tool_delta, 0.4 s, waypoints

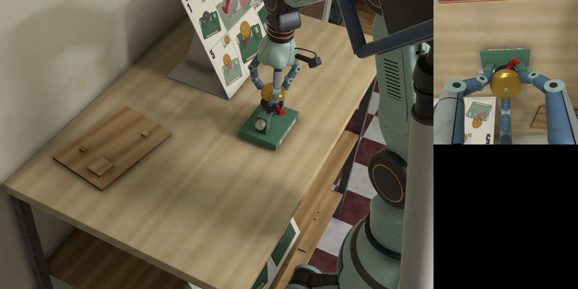R 162 906 1123, -1 100 1, -87 0 -49, 52, tips 0 -34 146, 31 17 146, -28 16 146. Base. Camera 1031, 2 70 72, 100 -3 0

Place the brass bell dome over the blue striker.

R499499514500500500485t500517494i480487492m519489492
